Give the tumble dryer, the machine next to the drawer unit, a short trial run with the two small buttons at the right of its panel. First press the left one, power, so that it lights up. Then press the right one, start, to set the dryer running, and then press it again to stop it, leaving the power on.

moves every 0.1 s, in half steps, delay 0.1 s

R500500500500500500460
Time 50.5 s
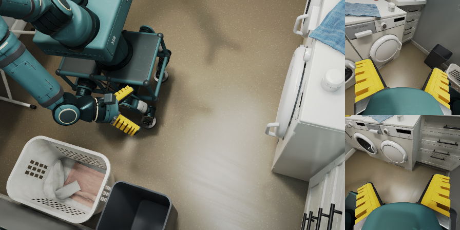C566 R437697339578560516520500402087e374595367 L493707488535545418408499460087e448606537

R513506505500500500460
R531514509500502500460
R552524517
R567530524500504500460
R580536529500504500460
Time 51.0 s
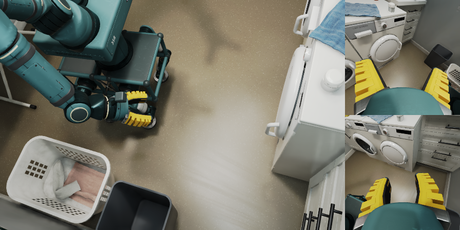C566 R445700342579560515519500402049e378596364 L493707488535545418408499460087e448606537

R585540532500504500460
R590544534499504501460
R590544536499506501460
R590544536500506500461
R590544536500504500500
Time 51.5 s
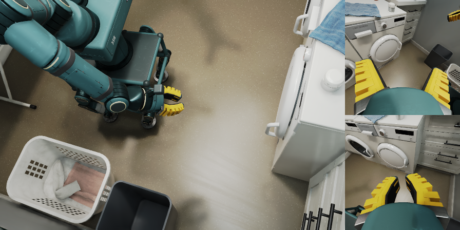C566 R468712351579560512515500401002e392605357 L493707488535545418408499460087e448606537

R588544535500504500500
R590544536500506500500
R591544538500506500500
R588542535499506501500
R590542534
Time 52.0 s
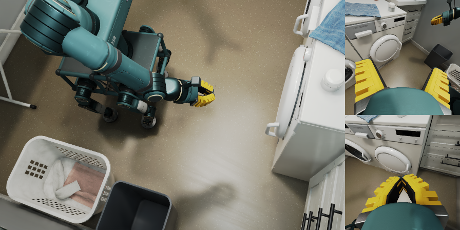C566 R492724360579561510512501401000e413617356 L493707488535545418408499460087e448606537

R592544534500504500500
R591542532500506500500
R591540529499506499500
R594540529499506499500
R594540527
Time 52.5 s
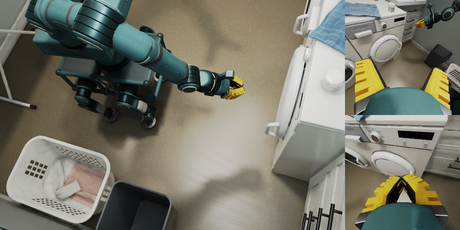C566 R517735369579561506508500400000e434631364 L493707488535545418408499460087e448606537

R597536524500504500500
R597534521500506500500
R594532515499506501500
R586528509499504501500e540562542
R571520505500504500500e530552538
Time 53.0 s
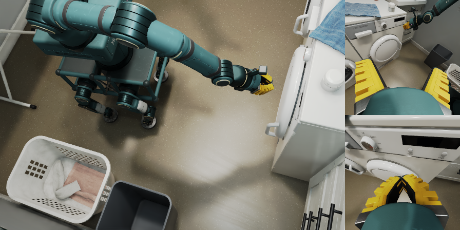C566 R542745375578562503504500400000e448648375 L493707488535545418408499460087e448606537

R558514500
R537506498499502499500
R514502495
hold
hold
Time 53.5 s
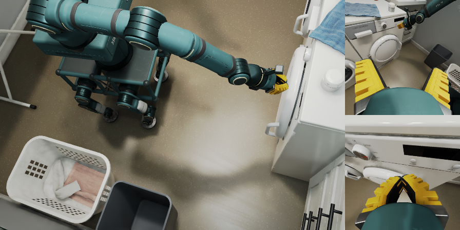C566 R552747376579562502502500400000e453658380 L493707488535545418408499460087e448606537

R503502500
R517512498
R531522495
R536524491
R534516490
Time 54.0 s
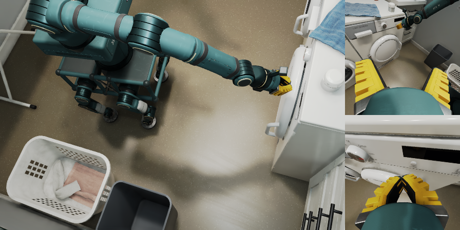C566 R557750375579562502502500400000e454664380 L493707488535545418408499460087e448606537

R529506489
R524502491
R520500492
R517500492
hold
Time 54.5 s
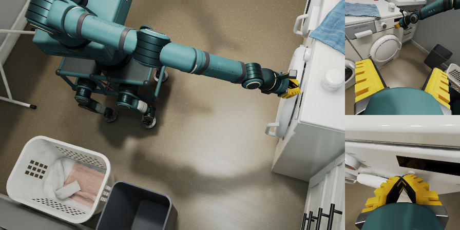C566 R563752373578562502502500400000e453677377 L493707488535545418408499460087e448606537

hold
hold
R496498498
R483498500
R468500492
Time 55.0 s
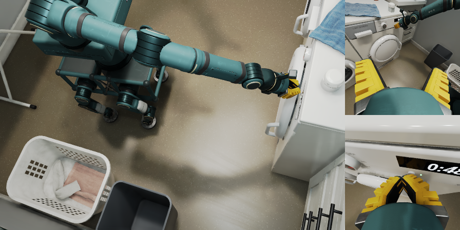C566 R562752373579562501502500400000e453677378 L493707488535545418408499460087e448606537

R458500479
R456500456
R461500435
R471502423
R484500425
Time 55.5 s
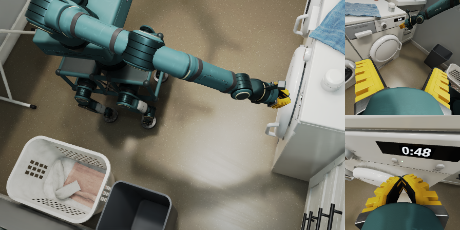C566 R552752363579562501502500400000e449669370 L493707488535545418408499460087e448606537

R499500438
R508498456
R516498474
R520498486
R520500495
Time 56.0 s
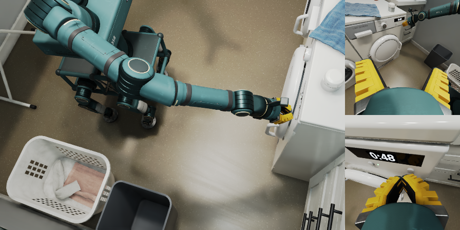C566 R554752350579562501502500400000e440684359 L493707488535545418408499460087e448606537

R516500496
hold
R509500497
hold
hold
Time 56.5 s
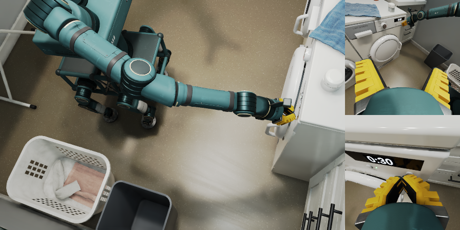C566 R555752350579562502502500400000e440688361 L493707488535545418408499460087e448606537

hold
hold
hold
hold
hold
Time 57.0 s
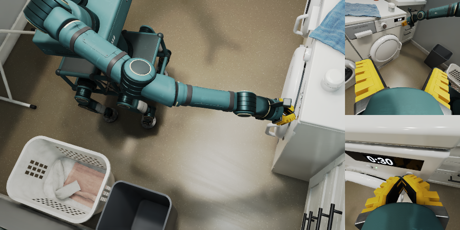C566 R555752350579562501502500400000e440689361 L493707488535545418408499460087e448606537

hold
R500498503
R489498505
R481498509
R479500509
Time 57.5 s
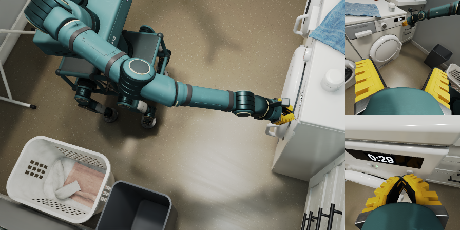C566 R554752350579561501502500400000e440686359 L493707488535545418408499460087e448606537

R490500504
R503502497
R514500498
R519500493
R519500493
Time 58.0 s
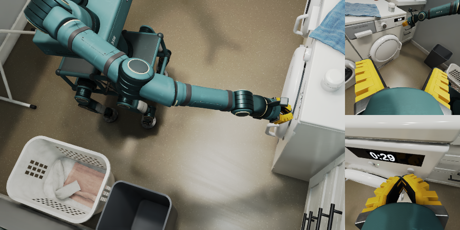C566 R554752350579562502502500400000e439684358 L493707488535545418408499460087e448606537

R516502493
hold
hold
hold
hold
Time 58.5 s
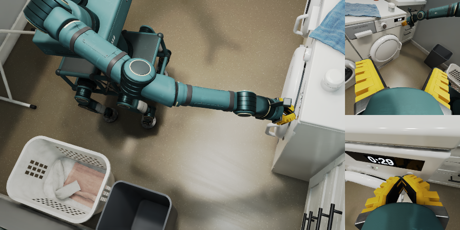C566 R555752350579562502502500400000e440689361 L493707488535545418408499460087e448606537

hold
hold
hold
hold
R497500500
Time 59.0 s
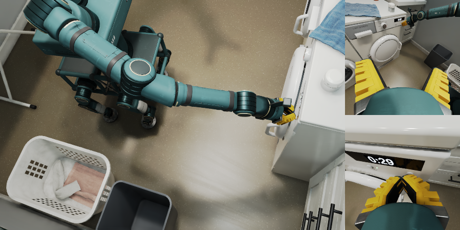C566 R555752350579561501502500400000e440689361 L493707488535545418408499460087e448606537

R483498505
R470494512
R460490519
R451482518500498500540
R444468517501498501540e515376524
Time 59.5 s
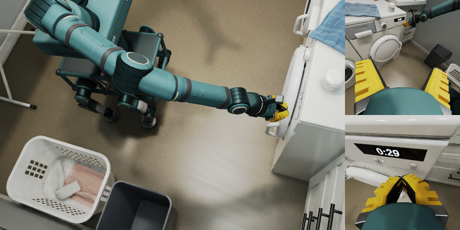C566 R549750353579561501502500400000e440675358 L493707488535545418408499460087e448606537

R436452517501500501540e505380523
R433442519500502500540e490384521
R433436519499502501540e481392518
R446442518500500503540e477412514
R461454515501500501540
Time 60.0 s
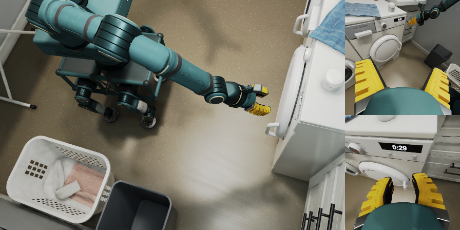C566 R532736357579561501501500400048e440644364 L493707488535545418408499460087e448606537

R481478509500500500528
R493494504
hold
R500500500
hold
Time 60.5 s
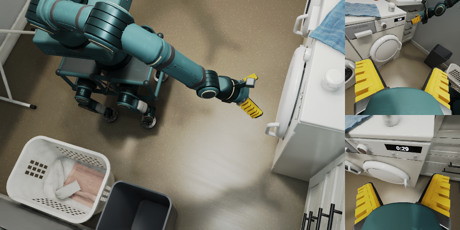C566 R528732359579561501501500400087e438636366 L493707488535545418408499460087e448606537

hold
hold
hold
hold
hold
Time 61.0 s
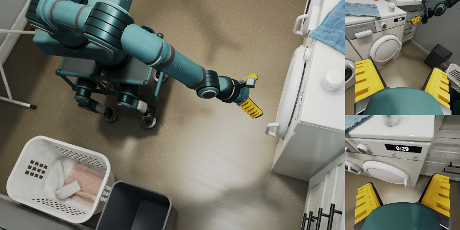C566 R528732359579561501502500400087e438636366 L493707488535545418408499460087e448606537

hold
hold
hold
hold
hold
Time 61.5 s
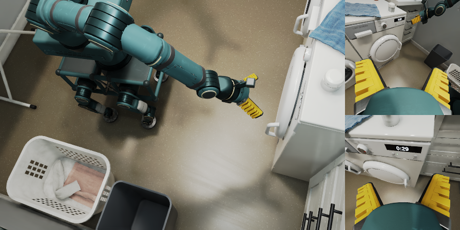C566 R528732359579561501502500400087e438636366 L493707488535545418408499460087e448606537

done
